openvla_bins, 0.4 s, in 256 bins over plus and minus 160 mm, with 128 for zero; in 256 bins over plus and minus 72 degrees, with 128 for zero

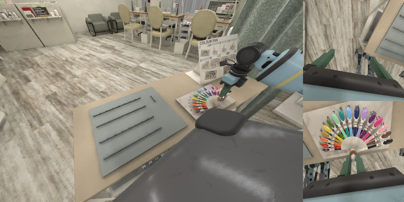R 380 -37 536, 1 69 72, 86 -38 35, 15. L -403 145 119, 0 68 73, 79 -44 41, 110. Base. Head -37 47. Camera 487, 0 -68 -73

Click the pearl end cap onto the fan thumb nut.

128 132 132 128 128 128 0 128 128 128 128 128 128 255 128 128 128 128 128
